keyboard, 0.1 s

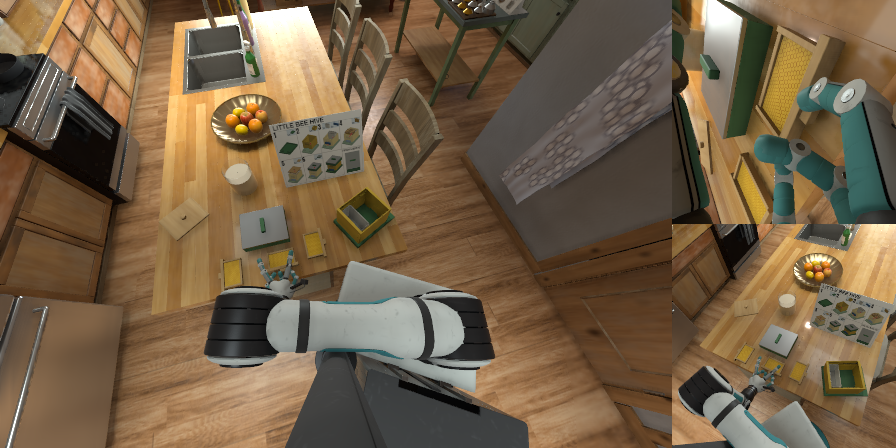R -222 911 208, -21 55 81, -46 67 -58, 84, tips 0 -107 138, 29 -9 147, -7 -10 117, -18 25 146, -97 -31 140. Base. Camera 967, 0 91 42, 100 0 0

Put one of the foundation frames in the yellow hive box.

> f2 w1 z5 middle -1 -2 -4
